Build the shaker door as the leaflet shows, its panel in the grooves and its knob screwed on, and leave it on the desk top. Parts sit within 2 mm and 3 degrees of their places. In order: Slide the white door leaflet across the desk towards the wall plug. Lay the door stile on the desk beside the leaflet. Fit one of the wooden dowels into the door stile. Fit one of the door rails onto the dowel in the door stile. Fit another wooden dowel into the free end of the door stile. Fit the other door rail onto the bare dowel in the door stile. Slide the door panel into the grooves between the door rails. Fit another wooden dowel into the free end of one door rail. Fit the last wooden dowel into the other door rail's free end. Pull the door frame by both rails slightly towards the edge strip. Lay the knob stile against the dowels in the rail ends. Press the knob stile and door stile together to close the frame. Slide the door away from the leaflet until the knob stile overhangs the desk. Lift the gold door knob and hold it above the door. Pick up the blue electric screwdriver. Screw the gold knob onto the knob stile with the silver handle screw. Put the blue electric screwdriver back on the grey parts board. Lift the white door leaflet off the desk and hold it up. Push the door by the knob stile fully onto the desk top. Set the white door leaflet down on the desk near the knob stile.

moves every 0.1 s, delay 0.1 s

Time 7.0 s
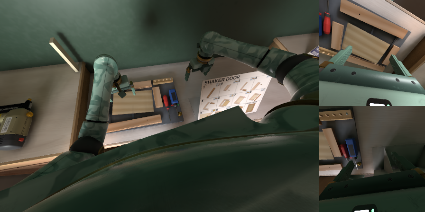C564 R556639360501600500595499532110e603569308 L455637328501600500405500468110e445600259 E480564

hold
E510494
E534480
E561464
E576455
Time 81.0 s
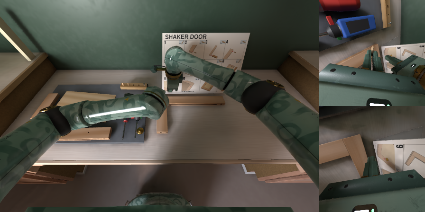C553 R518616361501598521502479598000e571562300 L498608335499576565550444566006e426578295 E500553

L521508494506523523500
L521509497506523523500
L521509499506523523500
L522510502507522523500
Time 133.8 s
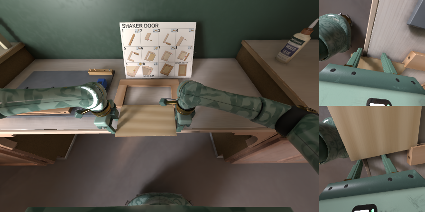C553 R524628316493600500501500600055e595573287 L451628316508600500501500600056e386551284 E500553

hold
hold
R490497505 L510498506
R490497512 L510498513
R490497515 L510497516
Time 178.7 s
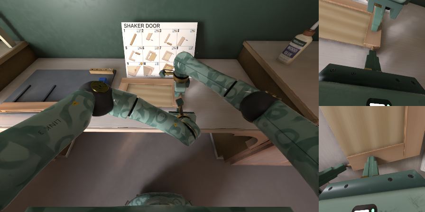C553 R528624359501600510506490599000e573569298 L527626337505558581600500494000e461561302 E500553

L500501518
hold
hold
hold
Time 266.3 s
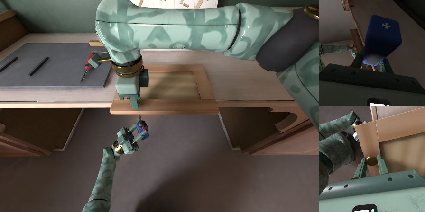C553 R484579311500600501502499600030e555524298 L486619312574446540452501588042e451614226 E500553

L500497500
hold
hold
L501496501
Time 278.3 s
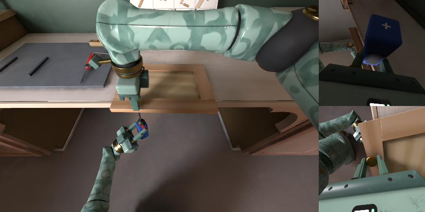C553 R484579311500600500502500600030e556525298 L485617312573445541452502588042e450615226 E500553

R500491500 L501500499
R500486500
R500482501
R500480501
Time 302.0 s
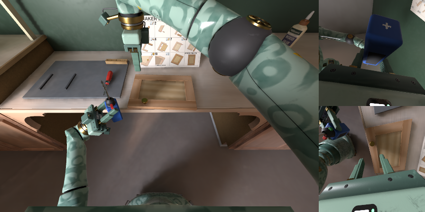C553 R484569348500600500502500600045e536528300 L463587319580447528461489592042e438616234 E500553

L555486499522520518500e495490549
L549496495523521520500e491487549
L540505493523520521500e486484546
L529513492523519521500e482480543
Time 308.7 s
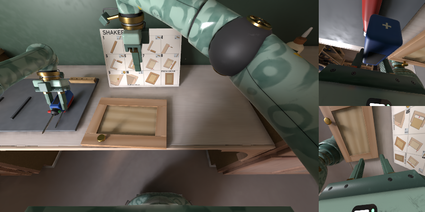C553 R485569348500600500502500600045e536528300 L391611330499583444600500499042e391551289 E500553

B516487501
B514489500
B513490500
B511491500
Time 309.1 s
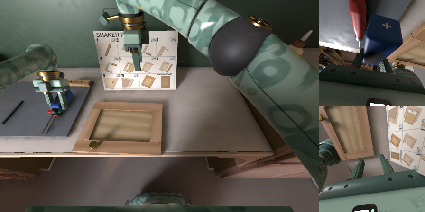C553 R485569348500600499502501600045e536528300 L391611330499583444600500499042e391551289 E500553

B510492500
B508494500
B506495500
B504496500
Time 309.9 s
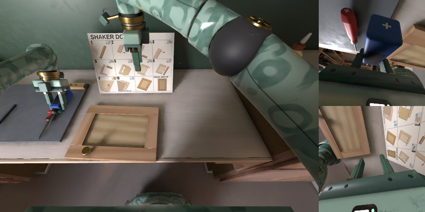C553 R485569348500600499502501600045e536528300 L391611330499583444600500499042e391551289 E500553

L493519502500499500500
L494524501
L497523500
L500519500
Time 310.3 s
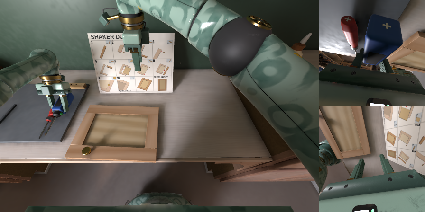C553 R485569348500600500502500600045e536528300 L389617330500583444600500500042e395555291 E500553

L501514500
L500507500
hold
hold
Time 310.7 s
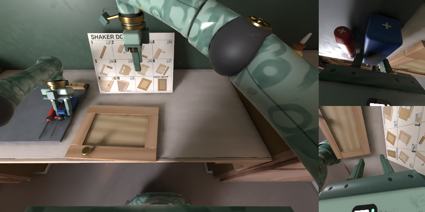C553 R485569348500600500502500600045e536528300 L388624331500583444600500499042e398559292 E500553

hold
L500501499500500500510
L500500499501500500507
hold
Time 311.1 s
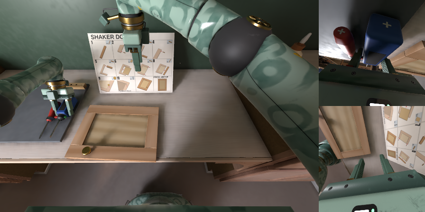C553 R485569348500600500502500600045e536528300 L389624330500583443600500499051e398559292 E500553

L499495500
L500481500
L500465500
L500456499
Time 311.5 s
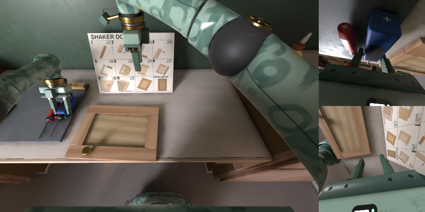C553 R485569348500600499502501600045e536528300 L388619331500583444600500499049e396557291 E500553

L501458499e489470497
L501473499e494478500
hold
L500499499499500500500
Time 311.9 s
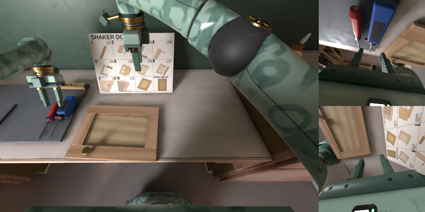C553 R485569348500600500502500600045e536528300 L388605331500583445600500499049e391547290 E500553

hold
hold
L510503502501486503495
L519507506502473506500
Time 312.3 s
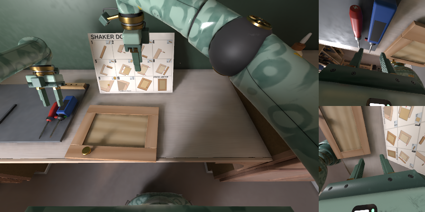C553 R485569348500600500502500600045e536528300 L389605331500583444600500501049e391547290 E500553

L524508508501467507500
L524507508500466507500
L523506507499466507500
L521505507498466506500
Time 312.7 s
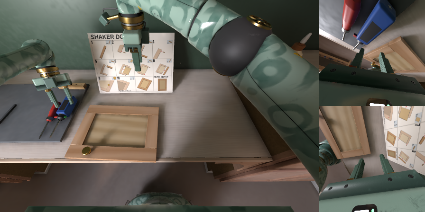C553 R485569348500600500502500600045e536528300 L398609334517584449588510546044e392547291 E500553

L520504507496466505500
L519503508495466504500
L519502508494467504500e498509497
L517501508493467504500e497513495
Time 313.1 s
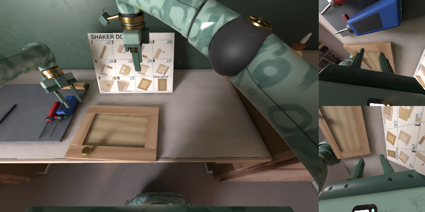C553 R485569348500600500502500600045e536528300 L407611337534583456555520581044e392548290 E500553

L516500507491467503500e498514495
L515500507490467502500e497513495
L514499508488468501500e499512495
L513499508487468501500e499512496
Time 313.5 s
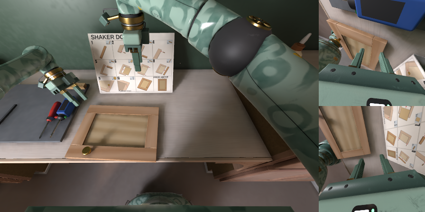C553 R485569348500600500502500600045e536528300 L413611340549580465512534593044e391553288 E500553

L512498508486468500500e499512495
L511497508486469499500e499513494
L509496508485470498500e499512495
L508496508484470498500e498512495
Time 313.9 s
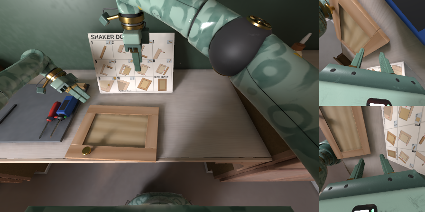C553 R485569348500600500502500600045e536528300 L418610344562574474472552581044e391558287 E500553

L506496508482470497500e499511494
L505495508482471496500e499511494
L505495508481472496500e500512495
L503495508480472495500e499511494
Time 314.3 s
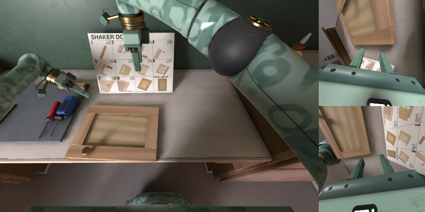C553 R485569348500600500502500600045e536528300 L421609347574566485446570547044e390563284 E500553

L502495508480473494500e499510494
L500495508480474493500e499510493
L499495508479474493500e499510494
L497494508478474492500e499509493
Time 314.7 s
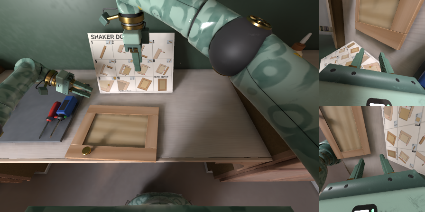C553 R485569348500600500502500600045e536528300 L421607351582557497443582502044e390567282 E500553

L496494507478475491500e499509493
L495494506478476490500e498510493
L493495507477477489500e499510493
L491494507477477488500e499509493
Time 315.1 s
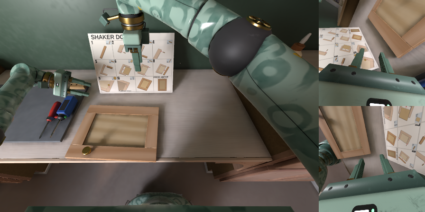C553 R485569348500600500502500600045e536528300 L419605354587548510461581457044e389571279 E500553

L490494506477478487500e499509493
L489494505477479487500e499509492
L488495505477479486500e498508492
L487495506477479485500e499508491
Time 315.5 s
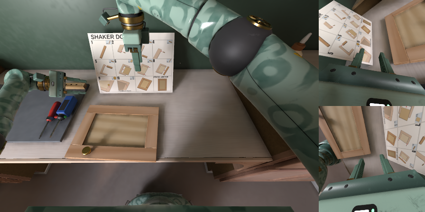C553 R485569348500600500502500600045e536528300 L415602357590538523493564424044e389575276 E500553

L485495505477480484500e500508492
L484496504477481483500e499508492
L483496503477482482500e498508491
L482496503477482482500e499508491
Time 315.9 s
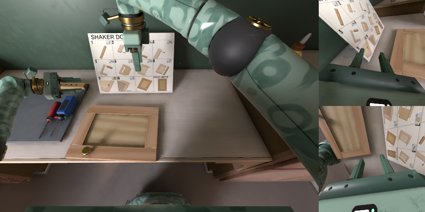C553 R485569348500600500502500600045e536528300 L408601359588528538528532410044e388578273 E500553

L481496502477483481500e500509491
L480496501478483480500e499507491
L479497500478484479500e499508490
L477496500479484479500e497506489
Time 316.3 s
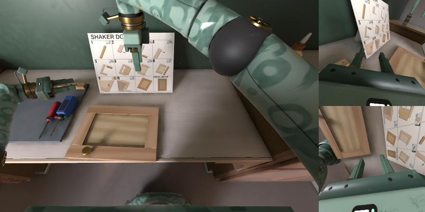C553 R485569348500600500502500600045e536528300 L400600360584519551553491416044e388581269 E500553

L476498499479484478500
L477497499481485479500
L485498499488491486500
hold
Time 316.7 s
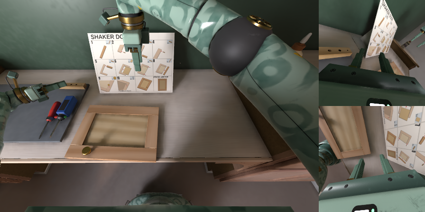C553 R485569348500600500502500600045e536528300 L391599360576513564561452437044e386583264 E500553

hold
hold
hold
B499502498
B498505495
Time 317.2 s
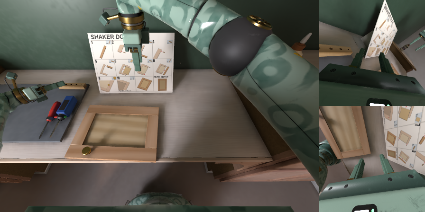C553 R485569348500600500502500600045e536528300 L390598360576512564560450438044e385583263 E500553

B496510491
B494514487
B492518482
B490522479
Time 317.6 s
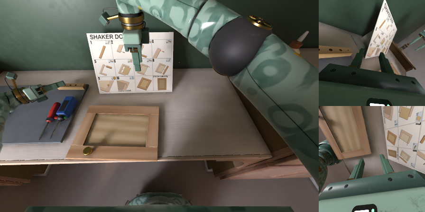C553 R485569348500600500502500600045e536528300 L390599360576512564560450438044e385583263 E500553

B488526476
B487529472
B486532469
B485535466
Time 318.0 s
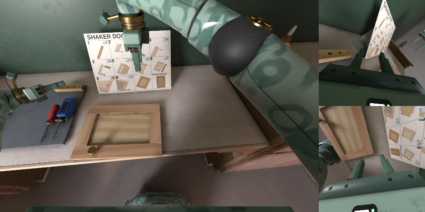C553 R485569348500600500502500600045e536528300 L390599360576512564560450438044e385583263 E500553

B484538464
B483541461
B481543459
B481545457
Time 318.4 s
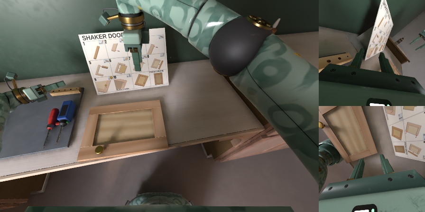C553 R485569348500600500502500600045e536528300 L390598360576512564560450438044e385583263 E500553

B480547456
B480548455
B480548455
B480549454
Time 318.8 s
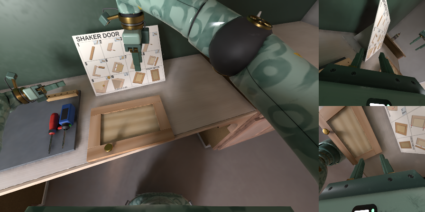C553 R485569348500600500502500600045e536528300 L390599360576512564560450438044e385583263 E500553

B479549454
B479549454
B480548455
B481547455
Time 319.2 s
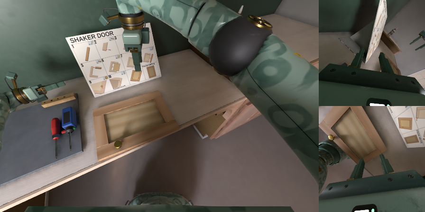C553 R485569348500600500502500600045e536528300 L390599360576512564560450438044e385583264 E500553

B481545457
B481544458
B482542460
B483539463
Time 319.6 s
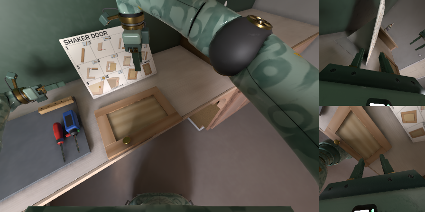C553 R485569348500600500502500600045e536528300 L390599360576512564560450438044e385583263 E500553

L500500500 B485536466
B486533468
B487530471
B488527475
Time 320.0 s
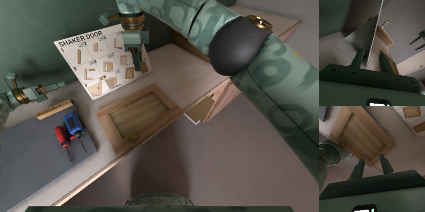C553 R485569348500600500502500600045e536528300 L390599360576512564560450438044e385583264 E500553

B490523478
B491519482
B493515485
B495512489
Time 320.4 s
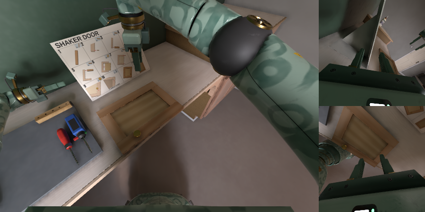C553 R485569348500600500502500600045e537528300 L390599360576512564560450438044e385583263 E500553

B497507493
hold
hold
hold
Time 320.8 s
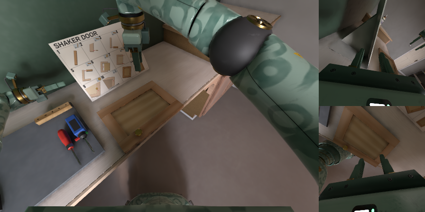C553 R485569348500600500502500600045e537528300 L390599360576512564560450438044e386583263 E500553

hold
hold
L509500506
L518500514
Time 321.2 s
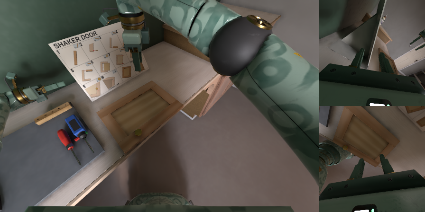C553 R485569348500600500502500600045e536528300 L390599360576512564560450438044e385583263 E500553

L523501518
L523501517500499500500
L523501517
L521501516
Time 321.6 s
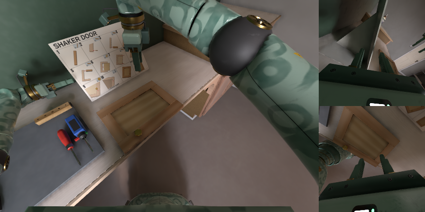C553 R485569348500600500502500600045e536528300 L398599366576512564561450438044e389584267 E500553

L513501510
hold
L500499499
L500499499500500500460
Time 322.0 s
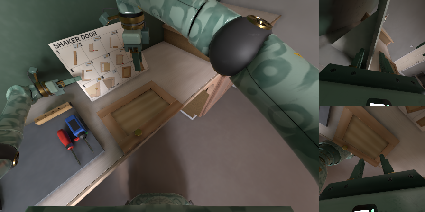C553 R485569348500600500502500600045e536528300 L404600371575512565561450438044e392585270 E500553

L500499500500500500460
L500499500500500500468
hold
hold
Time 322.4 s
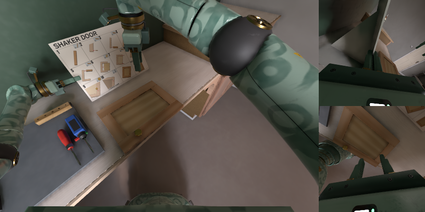C553 R485569348500600500502500600045e536528300 L404600371576512564560450438003e392585270 E500553

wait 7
L500498499
L502490498
L503482496
L504476495
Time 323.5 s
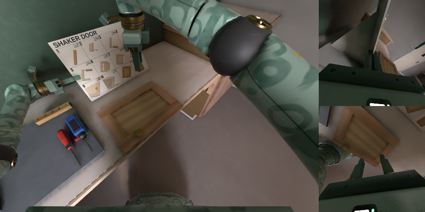C553 R485569348500600499502501600045e536528300 L405598371575513565561450439003e391585269 E500553

L504474495
L504474496
L504475496
L504475495
